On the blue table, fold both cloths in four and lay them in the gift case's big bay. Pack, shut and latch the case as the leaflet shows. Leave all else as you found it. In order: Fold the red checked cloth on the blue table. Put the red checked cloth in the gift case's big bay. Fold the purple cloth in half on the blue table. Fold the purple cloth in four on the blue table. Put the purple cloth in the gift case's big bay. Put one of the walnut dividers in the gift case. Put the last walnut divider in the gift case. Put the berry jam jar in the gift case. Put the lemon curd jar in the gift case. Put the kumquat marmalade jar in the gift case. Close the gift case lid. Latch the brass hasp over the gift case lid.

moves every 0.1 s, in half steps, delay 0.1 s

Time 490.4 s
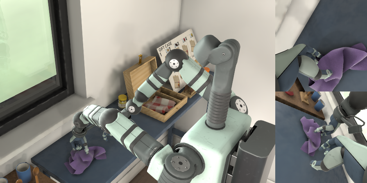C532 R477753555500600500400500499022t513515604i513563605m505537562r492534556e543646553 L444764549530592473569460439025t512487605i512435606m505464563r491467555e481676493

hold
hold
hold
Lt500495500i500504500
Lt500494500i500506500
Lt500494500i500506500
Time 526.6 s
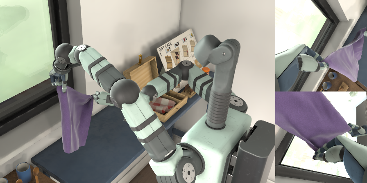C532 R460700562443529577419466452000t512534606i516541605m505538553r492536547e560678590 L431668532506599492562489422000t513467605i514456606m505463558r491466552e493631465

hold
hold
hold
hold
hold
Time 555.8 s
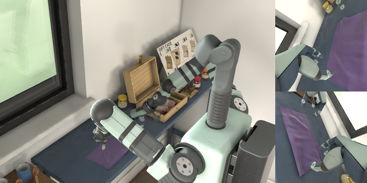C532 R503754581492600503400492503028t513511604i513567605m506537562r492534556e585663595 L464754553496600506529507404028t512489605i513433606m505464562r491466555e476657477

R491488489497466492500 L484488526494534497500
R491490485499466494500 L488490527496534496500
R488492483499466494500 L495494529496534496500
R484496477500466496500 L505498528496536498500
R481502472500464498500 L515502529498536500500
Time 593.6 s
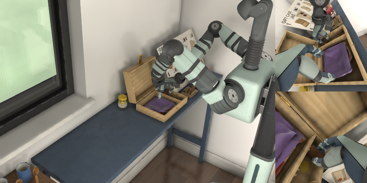C532 R553764679490599507425489565021t512524604i520557605m505557605r491534553e612664682 L537740639500600500484500401062t512498604i520424605m505423605r491466555e540642566

hold
hold
R502496498
R502494498
R502482498
R502466500
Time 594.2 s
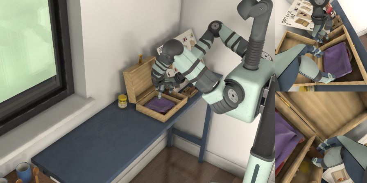C532 R553763678490599507425489566020t513523604i520556605m505555605r491534555e612663682 L537740639500600500484500401062t512498604i520424605m505423605r491466555e540642566

R508448501
R518434502500498500500
R535430505e556454517
R553434511500496498500e570458524
R570452518500494498500e581466527
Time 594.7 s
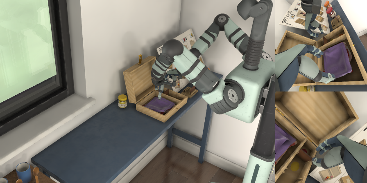C532 R556749679490599507425488565020t513523604i520556605m505555605r491534555e620654683 L537740639500600500484500401062t512498604i520424605m505423605r491466555e540642566

R582474523500494498500
R589492526500494498500
R591506526500494498500
R588520522500494498500
R578534519500496498500
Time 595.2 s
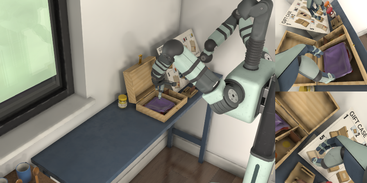C532 R581744687492599506421490560020t513523604i520556605m505555605r491534555e652652694 L537740639500600500484500401062t512498604i520424605m505423605r491466555e540642566

R562538514500496498500
R541532510
R523520506
R510506499
hold
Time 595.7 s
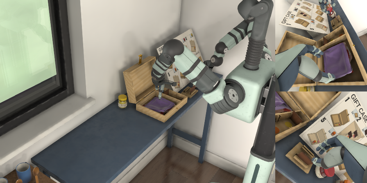C532 R593751690493600505419491558020t513523604i520556605m505555605r491534555e665661699 L537740639500600500484500401062t512498604i520424605m505423605r491466555e540642566

R500498498
hold
hold
R500510500500498500500e501516506
R500524500e499528510
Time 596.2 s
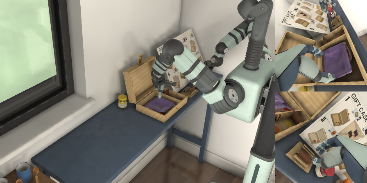C532 R593752690493600505419491558020t513523604i520556605m505555605r491534555e665662700 L537740639500600500484500401062t512498604i520424605m505423605r491466555e540642566

R500534500500498500500
R500536500
R500534498
R500528498
R500522498
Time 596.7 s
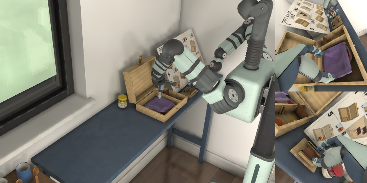C532 R593762691493600505419491557020t513523604i520556605m505555605r491534555e664669702 L537740639500600500484500401062t512498604i520424605m505423605r491466555e540642566

R502516498
R502508498
hold
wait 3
R500498498
R500498496
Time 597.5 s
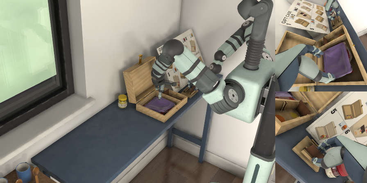C532 R593764691493600505419491557020t513523604i520556605m505555605r491534555e663671702 L537740639500600500484500401062t512498604i520424605m505423605r491466555e540642566

R500498496
hold
R500498498
hold
Rt500503500i500496500m500497500
Rt500505500i500495500m500496500
Ri500494500m500496500
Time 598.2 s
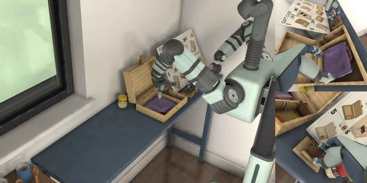C532 R593764690493600505419491557019t513524604i520555606m505555605r491534555e663671702 L537740639500600500484500401062t512498604i520424605m505423605r491466555e540642566

Rt500504500i500494500m500496500
Rt500504500i500494500m500496500
Rt500504500i500494500m500496500
Rt500504500i500494499m500495500
Rt500505500m500495500
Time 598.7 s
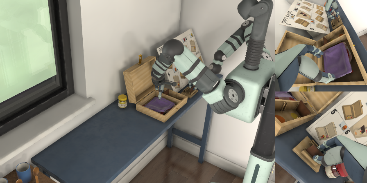C532 R593764690493600505419491557004t513531605i520546606m505548605r491534555e663671702 L537740639500600500484500401062t512498604i520424605m505423605r491466555e540642566

Rt499500500i500499499m500495500
Rt500504498i499497499m500500499
Rt500508497i499495499m500499499r500500499
Rt501513495i499494498m500497498r500500497
Ri498493498m500496498
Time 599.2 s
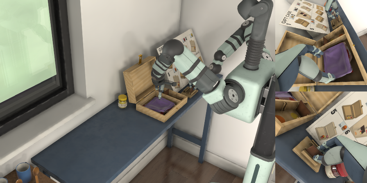C532 R593764690493600505419491557001t513531605i520544606m505545605r491534555e663671702 L537740639500600500484500401062t512498604i520424605m505423605r491466555e540642566

Rt501512496i498493497
Rr500500498
Rm499496498r500500498
Rr500500498
R502496498r500501498
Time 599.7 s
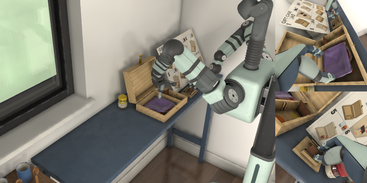C532 R593764690493600505419491557000t513532604i520544606m505545605r491534551e663671702 L537740639500600500484500401062t512498604i520424605m505423605r491466555e540642566

R502490498
R502480498r500501498
R498466496
R493452493
R482440484t502512496r500501499
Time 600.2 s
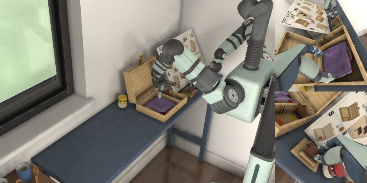C532 R593760690493600505419491557000t513532604i520544606m505545605r491535548e663668702 L537740639500600500484500401062t512498604i520424605m505423605r491466555e540642566

R472428476
R457432466500502498500e435430466
R442446455e408436456
R431470450500502500500
R431496450500502500500
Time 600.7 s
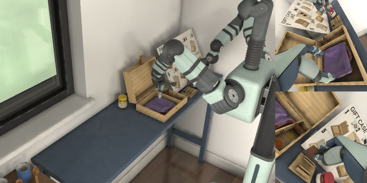C532 R581743682493600505419491558000t513532604i520544606m505545605r491536547e643648690 L537740639500600500484500401062t512498604i520424605m505423605r491466555e540642566

R442518455500502500500
R455532466
R466538475
R472538478
R478532482
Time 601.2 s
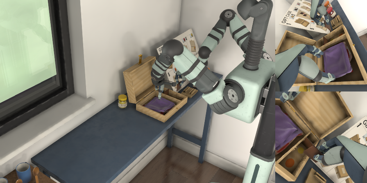C532 R568749673494600505419492558000t513532604i520544606m505545605r491536547e624650683 L537740639500600500484500401062t512498604i520424605m505423605r491466555e540642566

R485522487
R493512493
R500504496
hold
hold
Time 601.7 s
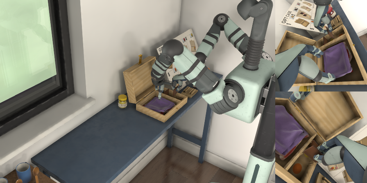C532 R564754670493600505419491558000t513532604i520544606m505545605r491536547e617654681 L537740639500600500484500401062t512498604i520424605m505423605r491466555e540642566

hold
hold
R502500500
hold
R502498502500502500500
R502498500
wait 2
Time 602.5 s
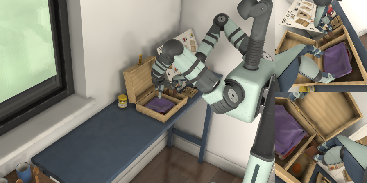C532 R564755670493600505420492559000t513532604i520544606m505545605r491536547e617654681 L537740639500600500484500401062t512498604i520424605m505423605r491466555e540642566

R504500502495504509500
R506502503487508515500
R505506506487508515500
R504508504489506511500e523524530
R504508504
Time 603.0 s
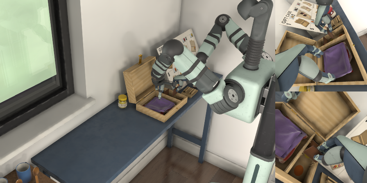C532 R564756671484599497424489564000t513532604i520544606m505545605r491536547e622658687 L537740639500600500484500401062t512498604i520424605m505423605r491466555e540642566

R504506502
R502504500504500500500
R502506498506500497500
R500508496507500493500
R499510494509500493500
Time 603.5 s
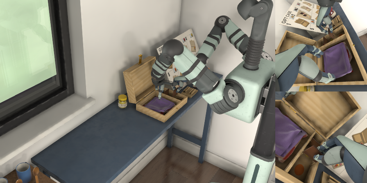C532 R565758671486599500424489564000t513532604i520544606m505545605r491536547e619659686 L537740639500600500484500401062t512498604i520424605m505423605r491466555e540642566

R497512494509500493500
R497510494509500493500
Rt503511496i498492497
hold
hold
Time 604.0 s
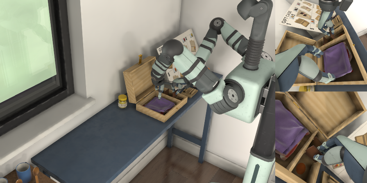C532 R564760670490599506423488563000t513532604i520543606m505545605r491536547e613660681 L537740639500600500484500401062t512498604i520424605m505423605r491466555e540642566

R502506500
R502514498
R502516498
R502516500
R502514500
